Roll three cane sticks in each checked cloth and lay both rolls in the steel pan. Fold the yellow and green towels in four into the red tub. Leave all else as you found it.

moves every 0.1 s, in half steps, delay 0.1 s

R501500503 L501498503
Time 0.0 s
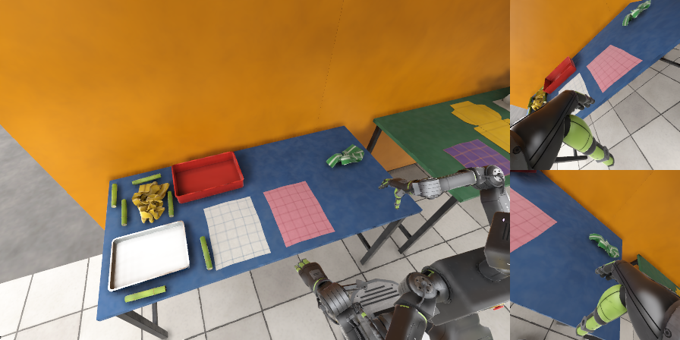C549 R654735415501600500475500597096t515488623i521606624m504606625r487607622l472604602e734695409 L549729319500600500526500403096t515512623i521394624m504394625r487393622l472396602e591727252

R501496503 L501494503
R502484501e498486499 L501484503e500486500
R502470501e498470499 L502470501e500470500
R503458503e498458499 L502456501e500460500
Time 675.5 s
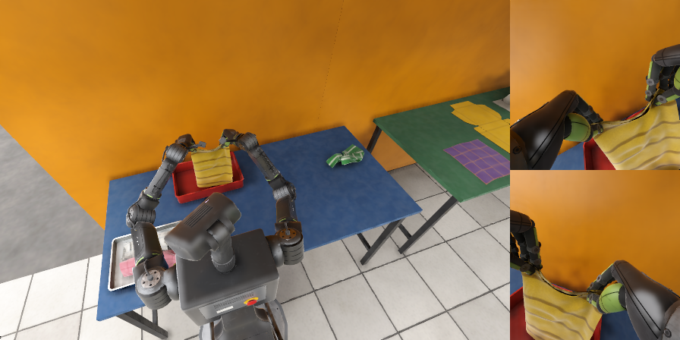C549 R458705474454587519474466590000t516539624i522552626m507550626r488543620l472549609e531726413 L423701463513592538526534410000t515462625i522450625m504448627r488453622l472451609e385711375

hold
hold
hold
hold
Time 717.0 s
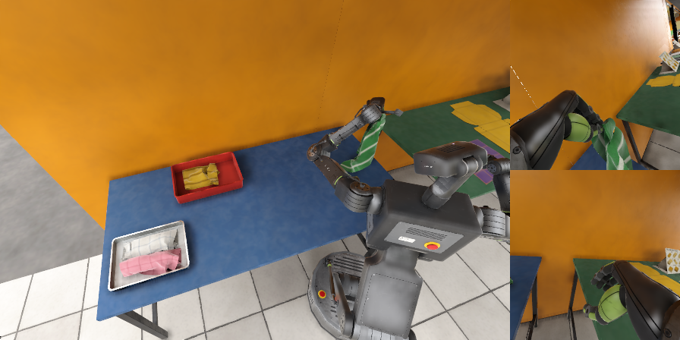C549 R747726472466582546527462589040t515519624i521574625m504574625r487575621l472577609e773740367 L652681504545582536477550416000t515461625i521453625m504452625r487453622l473451609e576713463

hold
hold
R499492497e500494500 L499492497e498494499
R499478497e500482500 L499478497e498480499
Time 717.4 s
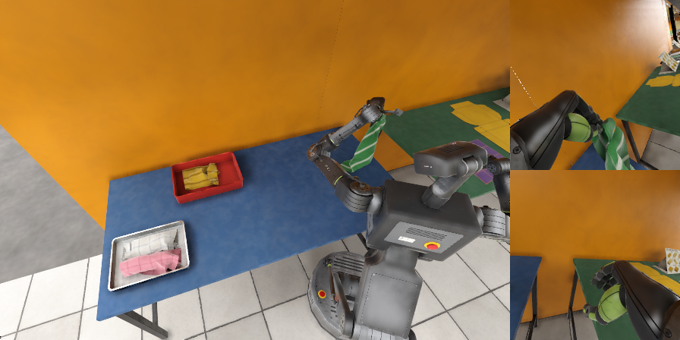C549 R747726472466582546527462589040t515519624i521574625m504574625r487575621l472577609e773740367 L652681504545582536476550416000t515461625i521453625m504452625r487453622l473451609e576713463

R498462499e500466500 L496464499e498466499
R498452499e499456502 L496452499e500456500
R498444499e500452504 L496442499e504450501
R499446497e501452503 L499446497e504450501
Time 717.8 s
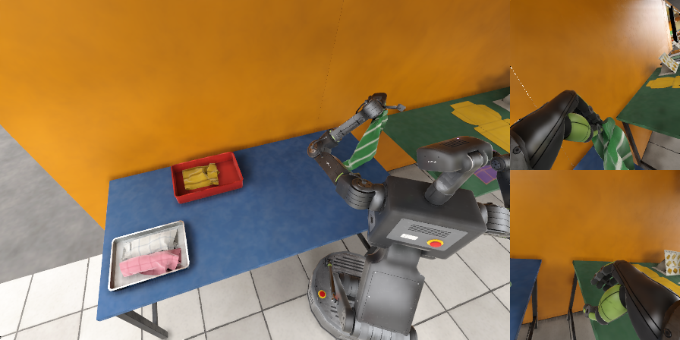C549 R747717472466582546527462589040t515519624i521574625m504574625r487575621l472577609e773730368 L652672504545582536476550416000t515461625i521453625m504452625r487453622l473451609e576703464

R499450497e502454501 L499452497e500454500
R499454497e500458500 L499454497e500458500
R496456499e500460500 L497456497e500460500
R496458499e500460500 L497458497e498462499
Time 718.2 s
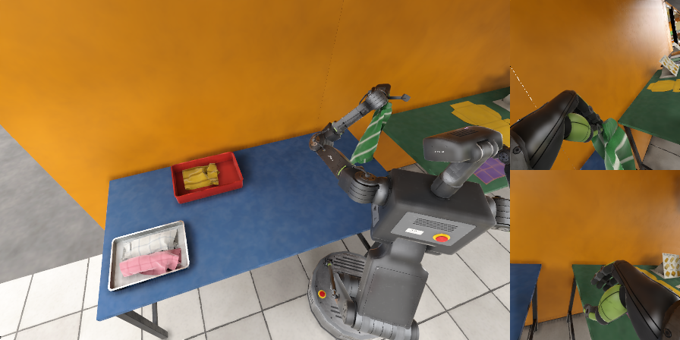C549 R747708472466582546527462589040t515519624i521574625m504574625r487575621l472577609e773723368 L652663504545582536476550416000t515461625i521453625m504452625r487453622l473451609e576695464

R499458497e500460500 L496460499e498462499
R499464497e497464497 L498464499e498466499
R499478497e495474496 L499478497e497478497
Re497490497
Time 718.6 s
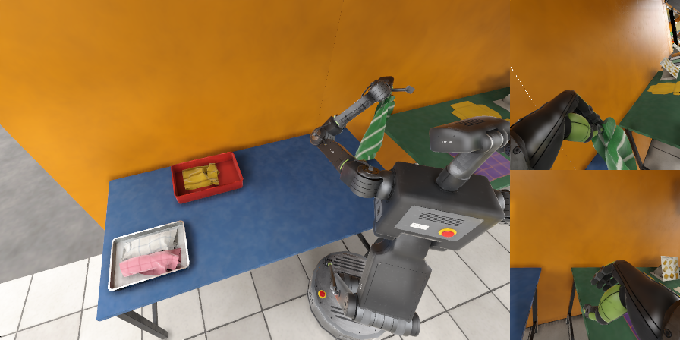C549 R747700472466582546527462589040t515519624i521574625m504574625r487575621l472577609e773714368 L652654504545582536476549416000t515461625i521453625m504452625r487453622l473451609e576687464

hold
hold
hold
hold
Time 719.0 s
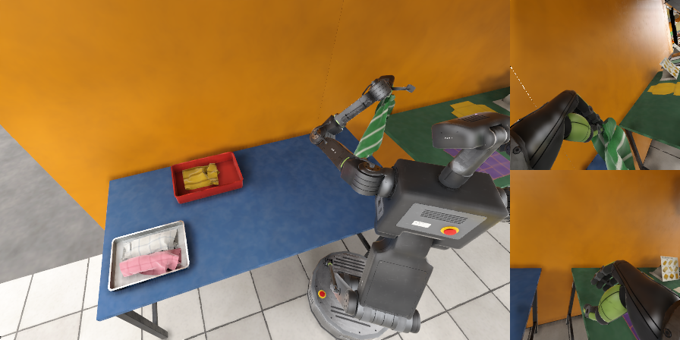C549 R747699472466582546527462589040t515519624i521574625m504574625r487575621l472577609e772713367 L652654504545582536476550416000t515461625i521453625m504452625r487453622l473451609e575686463

B499501500
B496503498
R496496499 B492507496
B487511494
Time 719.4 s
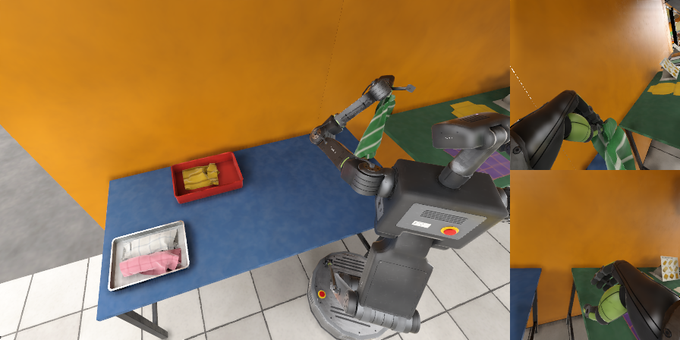C549 R747699471466582546527462588040t515519624i521574625m504574625r487575621l472577609e771712365 L652654503545582535476549416000t515461625i521453625m504452625r487453622l473451609e574686462

B482515493
B478519491
B474522489
B470526487
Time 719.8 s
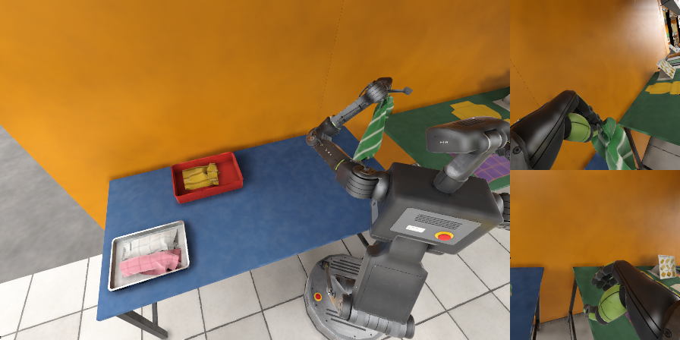C549 R741699464467582546529462588040t515519624i521574625m504574625r487575621l472577609e764712358 L647654498546582535474550417000t514461625i521453625m504452625r487453622l473451609e569686459

B467529486
B464532484
B460535482
B456538481
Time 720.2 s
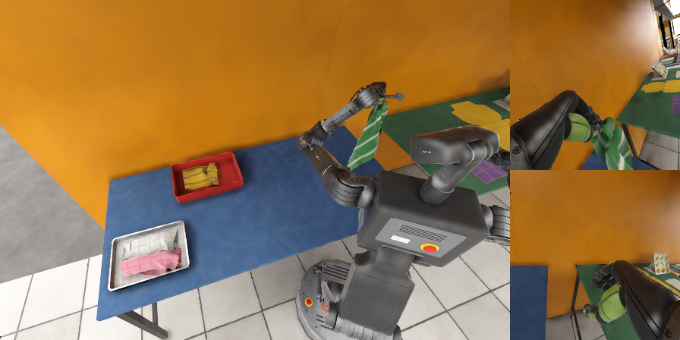C549 R730699449469582548533462587040t515519624i521574625m504574625r487575621l472577609e748712343 L637654488548582533471550418000t514461625i521453625m504452625r487453622l473451609e557686452

B454540480
B452542479
B450544478
B448546478
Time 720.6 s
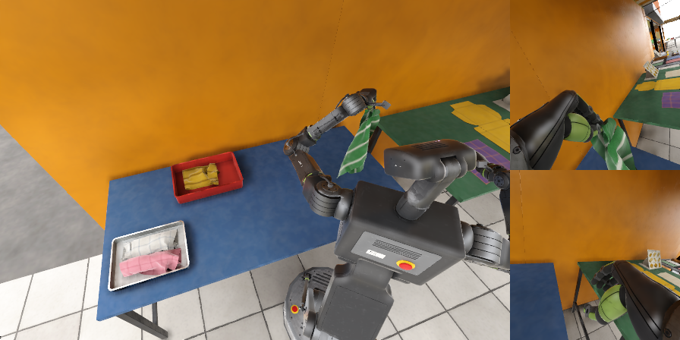C549 R712699430472582550538462584040t515519624i521574625m504574625r487575621l472577609e724712323 L622654474550582530466550420000t514461625i521453624m504452625r487453622l473451609e541686444

B447547477
B446548476
B445548476
B445548476
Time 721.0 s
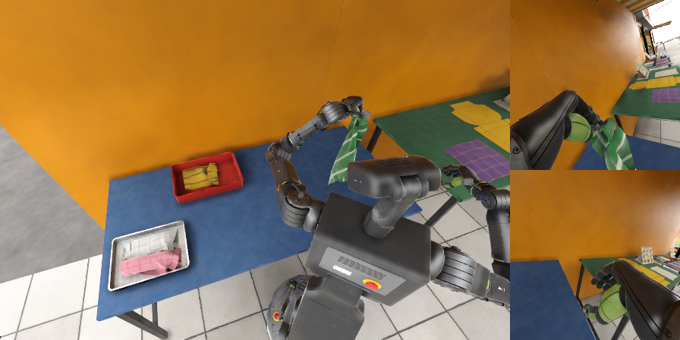C549 R688699406476582552545462581040t515519624i521574625m504574625r487575621l472577609e687712296 L601654457552582525460550423000t514461625i521453624m504452625r487453622l473451609e515686433

B445548476
B446548476
B447547477
B448546478
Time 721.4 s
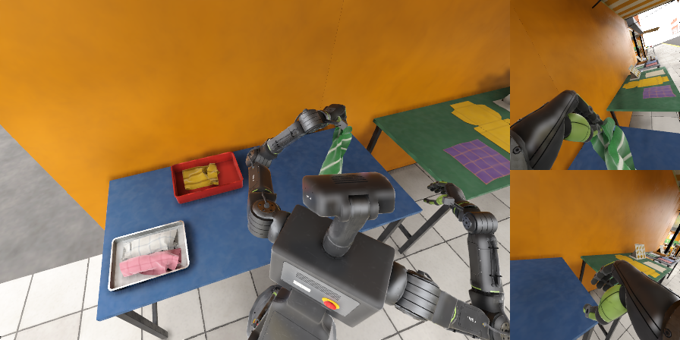C549 R667699389479582553550462578040t515519624i521574625m504574625r487575621l472577609e663713281 L583654445553582522455550426000t514461625i521453624m504452625r487453622l473451609e499686427

B449545478
B451543479
B454540480
B456538481
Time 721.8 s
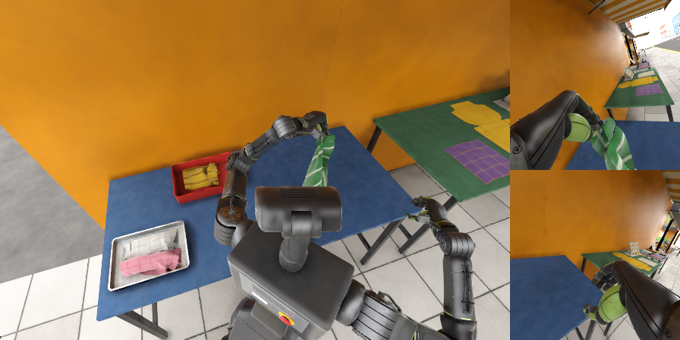C549 R640699370484582554555462574040t515519624i521574625m504574625r487575621l472577609e625713262 L561654432555582518450550429000t514461625i521454624m504452626r487453622l473451609e473686420

B459536482
B463533484
B467529485
L500498500 B470526487
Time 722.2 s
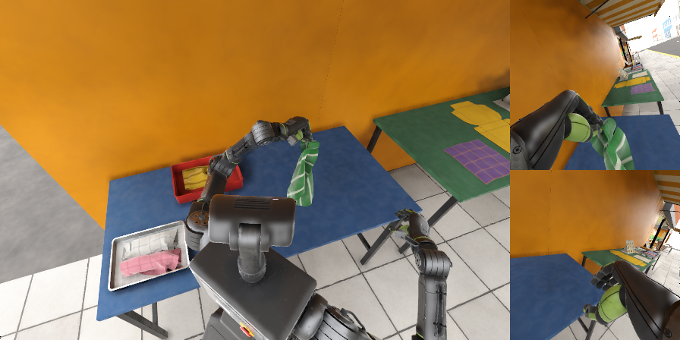C549 R621699358487582555559462571040t515519624i521574625m504574625r487575621l472577609e601713251 L545654425556582515446550432000t514461625i521454624m504452626r487453622l473451609e458686417

B473523488
B477519490
B482515492
B486512495
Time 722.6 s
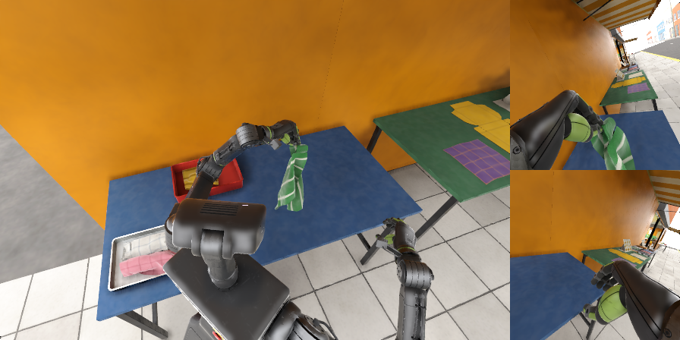C549 R610699352488582556561462569040t515519624i521574625m504574625r487575621l472577609e589713246 L536654421556582513444550434000t514461625i521454624m504452626r487453622l473451609e450686416

B491508496
B496504498
hold
hold
